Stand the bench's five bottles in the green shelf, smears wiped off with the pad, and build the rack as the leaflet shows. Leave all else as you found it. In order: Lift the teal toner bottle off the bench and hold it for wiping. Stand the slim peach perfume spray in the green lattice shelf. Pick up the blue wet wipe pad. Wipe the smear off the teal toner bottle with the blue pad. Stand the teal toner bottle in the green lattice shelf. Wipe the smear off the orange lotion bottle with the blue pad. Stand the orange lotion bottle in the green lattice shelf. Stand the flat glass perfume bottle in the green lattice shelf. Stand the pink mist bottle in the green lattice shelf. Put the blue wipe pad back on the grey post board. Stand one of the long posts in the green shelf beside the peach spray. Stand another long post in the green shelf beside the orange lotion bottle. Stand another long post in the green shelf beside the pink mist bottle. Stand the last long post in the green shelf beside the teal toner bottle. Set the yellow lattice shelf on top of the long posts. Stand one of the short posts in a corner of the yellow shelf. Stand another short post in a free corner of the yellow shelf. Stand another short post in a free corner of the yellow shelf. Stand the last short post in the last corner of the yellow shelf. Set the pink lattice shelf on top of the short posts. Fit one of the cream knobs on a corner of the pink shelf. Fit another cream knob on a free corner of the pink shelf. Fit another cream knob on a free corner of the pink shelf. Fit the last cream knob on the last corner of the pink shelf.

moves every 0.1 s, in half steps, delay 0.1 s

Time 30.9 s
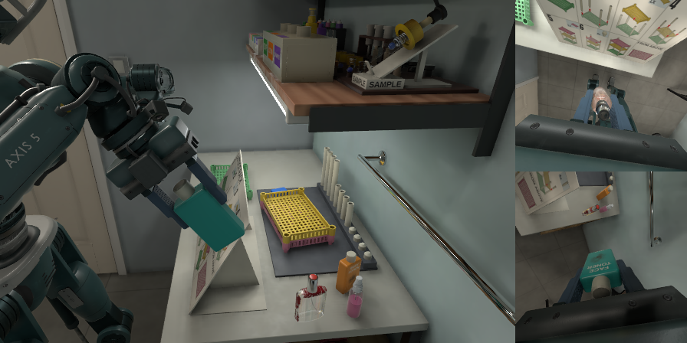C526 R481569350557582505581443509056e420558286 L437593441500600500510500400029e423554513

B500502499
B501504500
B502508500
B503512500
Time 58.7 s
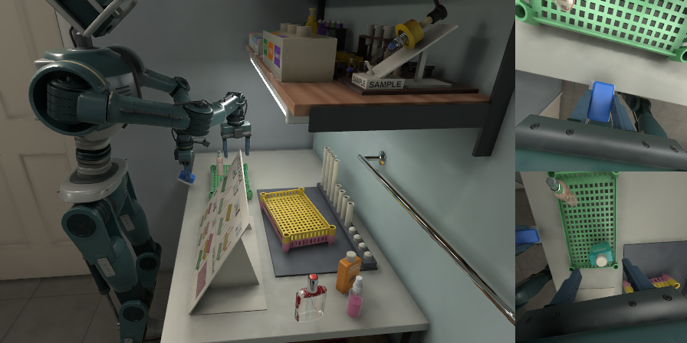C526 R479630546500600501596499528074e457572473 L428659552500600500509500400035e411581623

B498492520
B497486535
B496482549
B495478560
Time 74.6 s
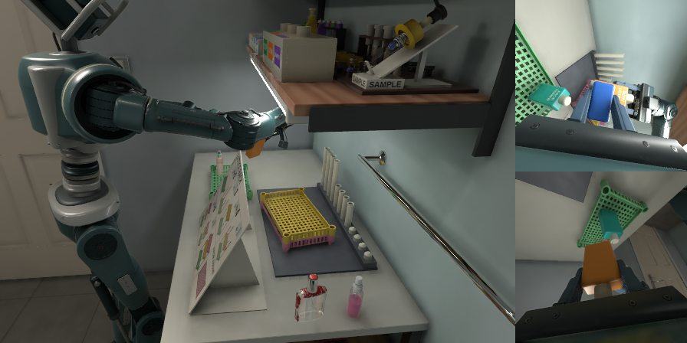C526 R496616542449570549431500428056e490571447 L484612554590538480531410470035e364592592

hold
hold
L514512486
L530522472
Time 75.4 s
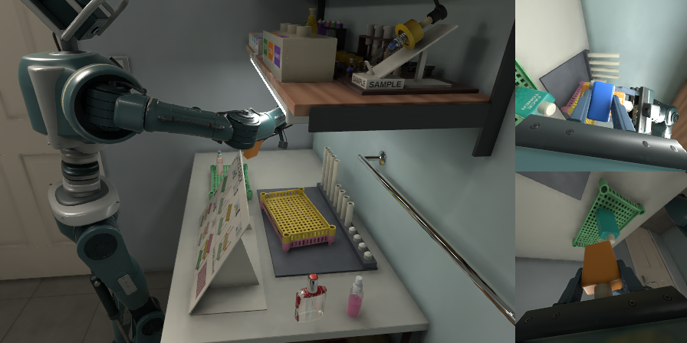C526 R495616542448570549432500427056e490571448 L491617547591537481530409470035e372597586

L508506492
hold
hold
L502502496
L504502494
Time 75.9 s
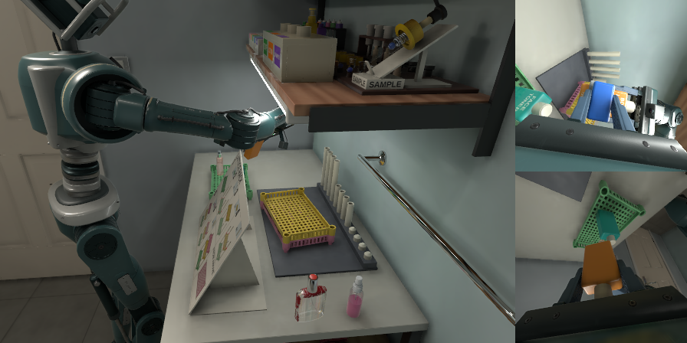C526 R496616541449571548431500427056e490571447 L493618546591536481530409471035e372598585

L508492492
L510482490
L510476486
L508482486
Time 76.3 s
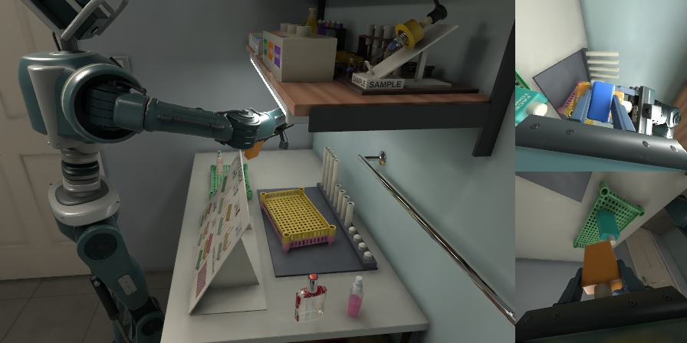C526 R496616541449571548432500427056e490571447 L494615545591536481530409471035e374597585

L502498492
L498516500
L492532506
L488542508
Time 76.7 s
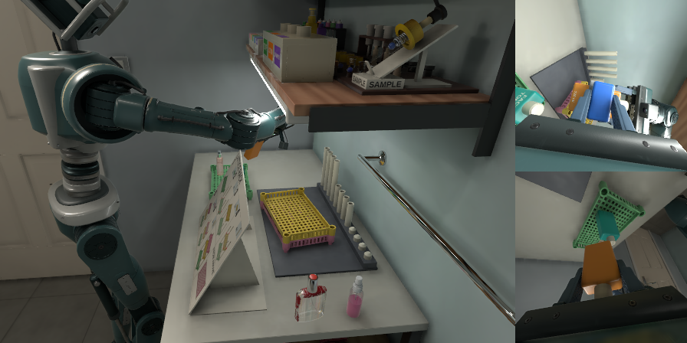C526 R496616541449571548432500427056e490571447 L494615545591536481529409471035e374598585

L488538506e484520490
L492530504
L500508498
L506488492
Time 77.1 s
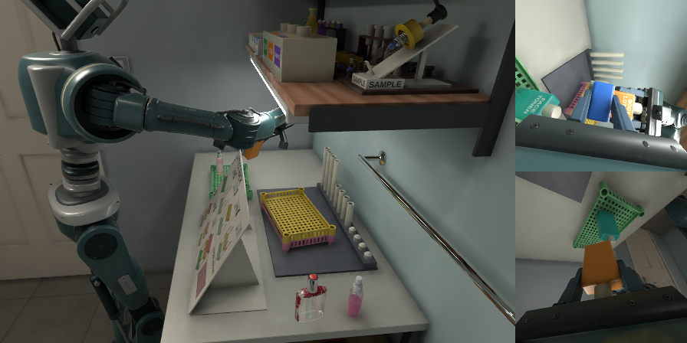C526 R496616541449571548432500427056e490571447 L492622547591536481530409471035e370601583

L512470486
L514464482
L514466482
L512472484
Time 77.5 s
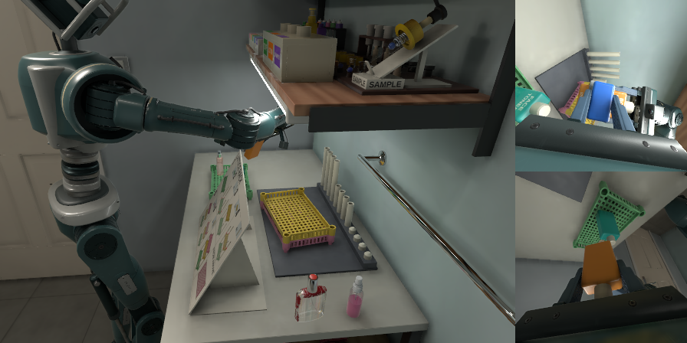C526 R496616541449571548432500427056e490571447 L493616546591536481530409471035e372600583

L504494492
L496516500
L490534506e488504502
L488540508e486504502
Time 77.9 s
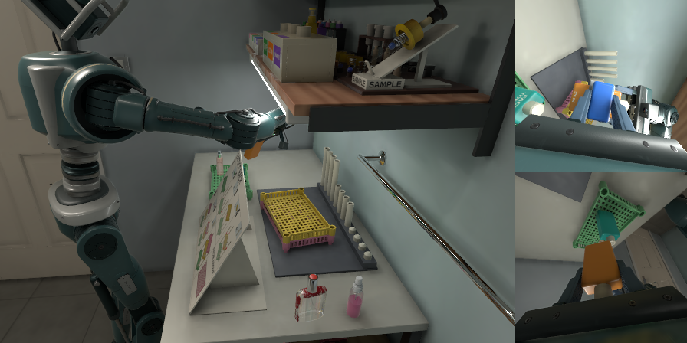C526 R496616541449571548432500427056e490571447 L494616545591536481530409471035e373600583

L490538508e488506500
L490528508e488506500
L482502514e482492514
L474472522e476476528
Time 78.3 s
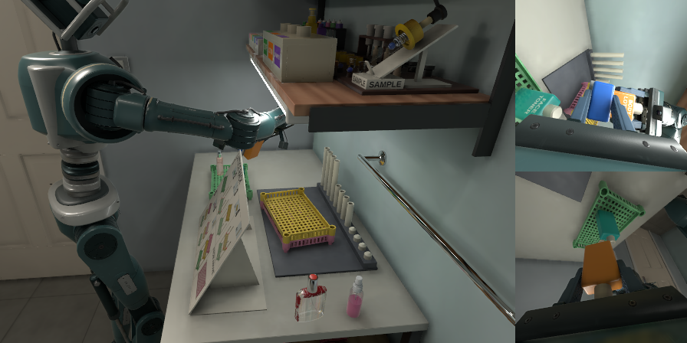C526 R495616541448571548432500427056e490571447 L491622548591536481530409471035e370601583

L468450532e470464538
L466450532e468462536
L478466520e478474524
L492488506
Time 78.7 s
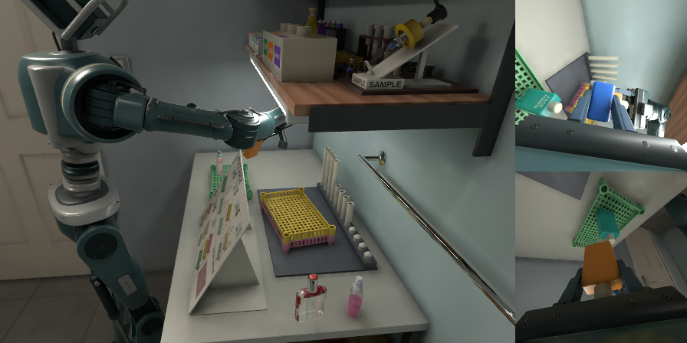C526 R495616542448570549432500427056e490571448 L484612554591537481530409470035e363594591

hold
hold
R516520512498510488500 L462514516500498490500
R530540526498518478500 L424528530500498482500e398548482
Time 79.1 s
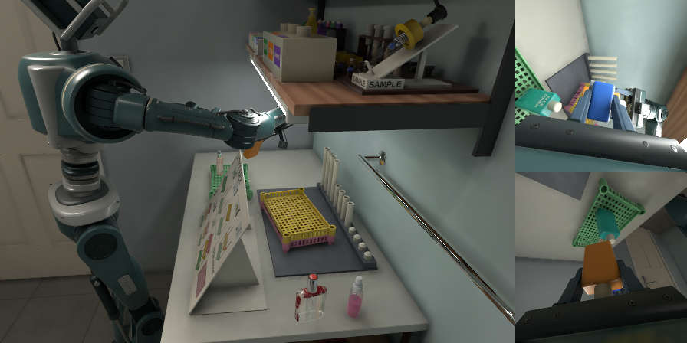C526 R496616542449571549431501427056e490571448 L484612554591536481529409470035e363594591

R526546540498522474500 L404532536500494480500e374558465
R518540546498524474500 L402528534500490486500e378546455
R504536552498528474500 L402522532498488494500e382534449
R486530558500528478500 L400518529494484502500e388524445
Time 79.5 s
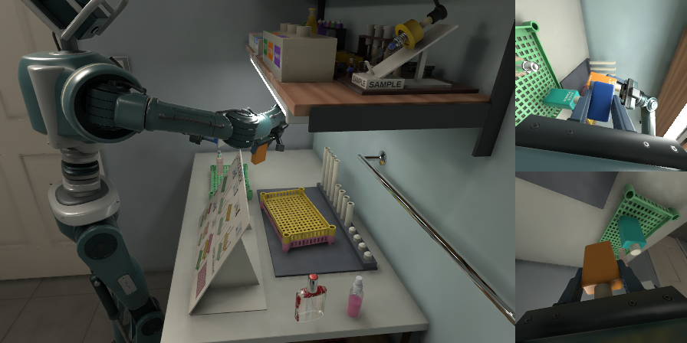C526 R500626551472579554421513440056e489572450 L463619562596525486520406472035e340604585

R464524564500530482500 L398514529492480508500e392518439
R448520562498532484500 L396508529490478510500e396510433
R430526550496532486500 L394502531488478514500e402492440
R420532534496534490500 L394498533488478520500e408468458
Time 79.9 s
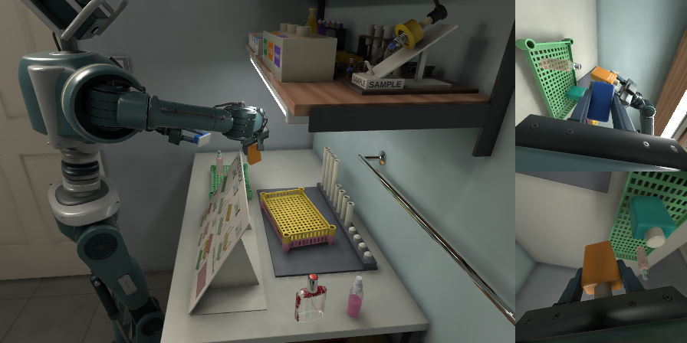C526 R492632563496582557412524459056e488569458 L441621568595530498529406482035e316607573

R418540510494534494500e484506534 L396494535488480524500e416442482
R426542496492532496500e482518530 L398492539486482526500e422418502
R458518508484526500500 L402490544488486530500e432388524
R490490532478518506500 L410488546490492534500e448388524
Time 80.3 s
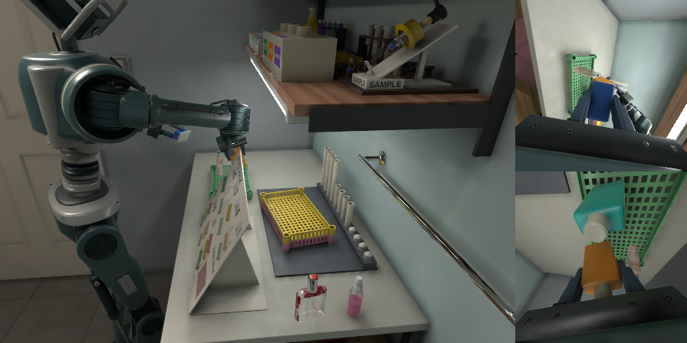C526 R475640565513585551406527478056e484570466 L419619576588547507547412496035e297595568

R508490546478506516500 L422486546492500536500e464420510
R510510546480494524500 L428484544494506536500e476458494
R504526532486490526500 L434476540494512534500e488490490
R494532520492490522500 L436470540494516532500e500508494
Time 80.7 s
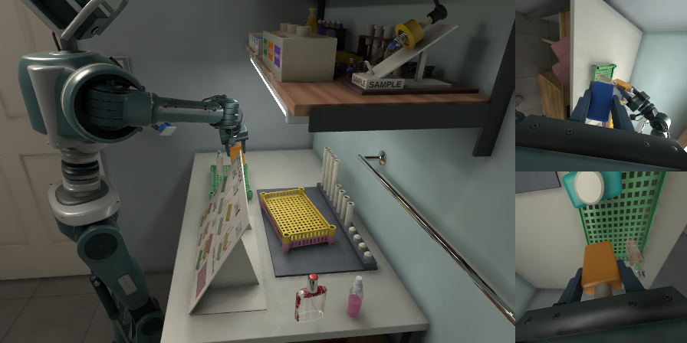C526 R476641575499594535403508475056e473571483 L400616587571570502570429498035e288577569

R494530510494494516500 L440462538496520530500e508510506
R496520506496496510500 L446458534496522526500
L466472522498516516500
R500502500 L488488508
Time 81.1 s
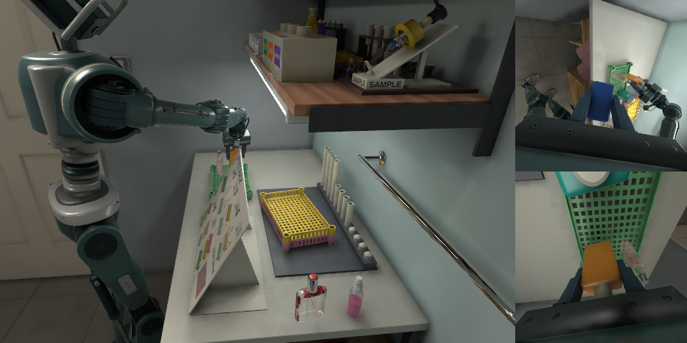C526 R475646577490594532404499472056e468575487 L390609593558581492580441489035e289578571

hold
hold
hold
R500504500
R500508500
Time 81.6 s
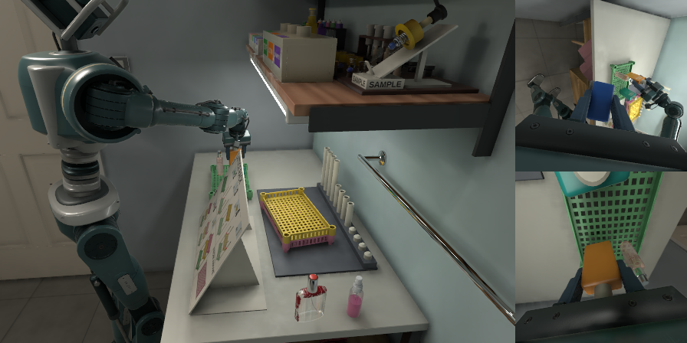C526 R475646577490594532404499472056e467575487 L390608594557582491581442488035e290577572

R500512500
R500512500
R500512500
R500510500
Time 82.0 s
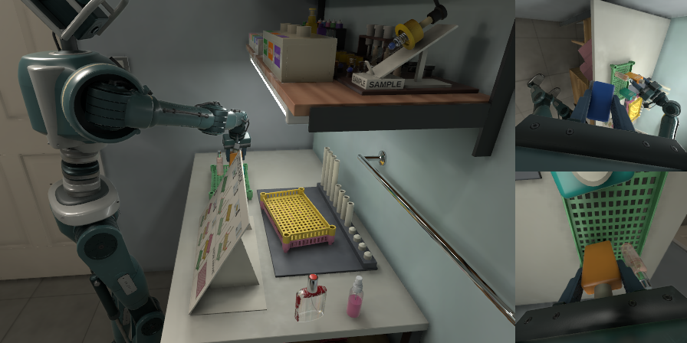C526 R475649577490594532404499472056e466576488 L390608594557582491581442488035e289577572

R500510500
R500510500
R500510500
R500510500
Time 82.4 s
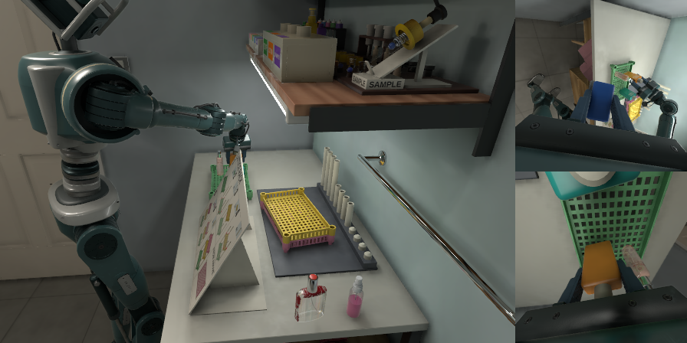C526 R475651577490594532404499472056e465578488 L390608594557582491581442488035e290577572

R500512500
R500512500
R500498500
hold
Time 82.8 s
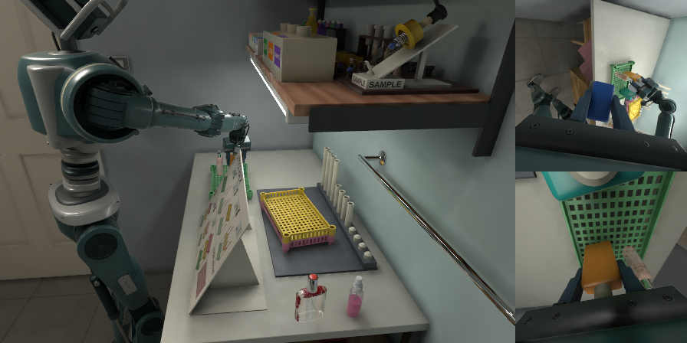C526 R475652577490594532404499472056e464579489 L389608593557582491581442488035e289577572

hold
R500500498
hold
hold
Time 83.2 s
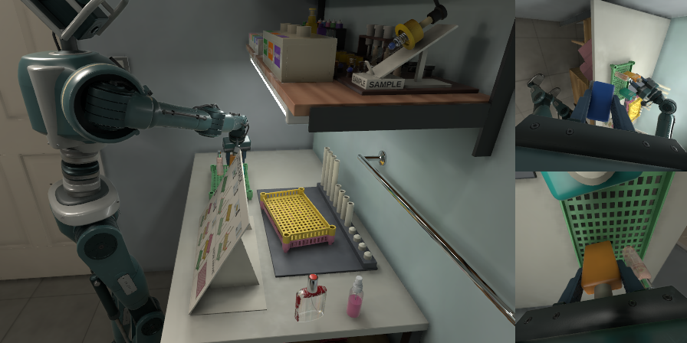C526 R475652577490594532404499472056e464579489 L390608593557582491581442488035e289577572

R502500500500500500518
hold
hold
hold
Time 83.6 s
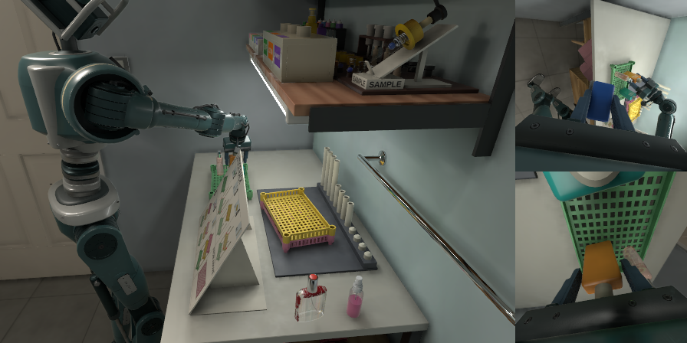C526 R475652577490594532404499472073e464579489 L390608594557582491581442488035e289577572

hold
hold
hold
R502486496
R502468492
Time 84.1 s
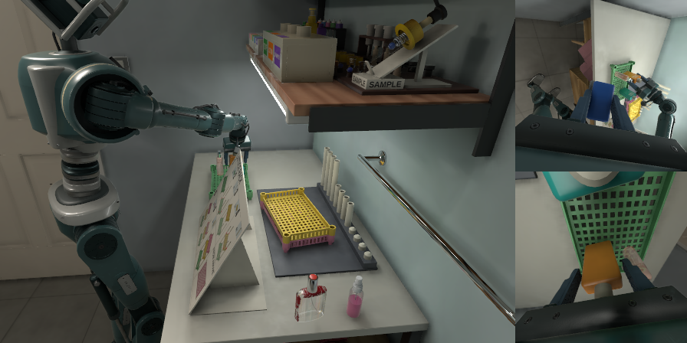C526 R475652577490594532404499472074e464579489 L390608594557582491581442488035e289577572

R506448486
R506432482
R506422478
R510426474500498504494
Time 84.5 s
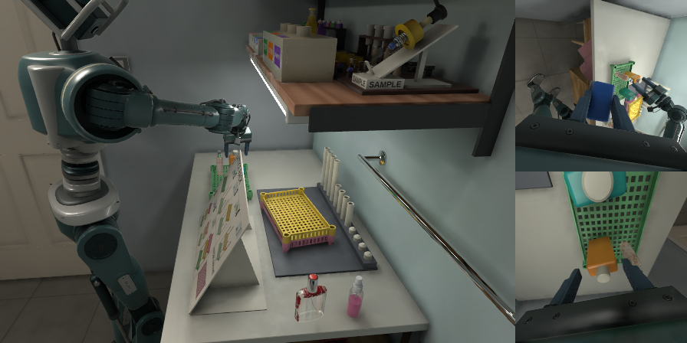C526 R476640574490594532404500472074e472574483 L390608594557582491581442488035e290577572

R534454456496500516500e534474464
R558484436492502530494e526494464
R570500422490502534500
R566504416490504534500
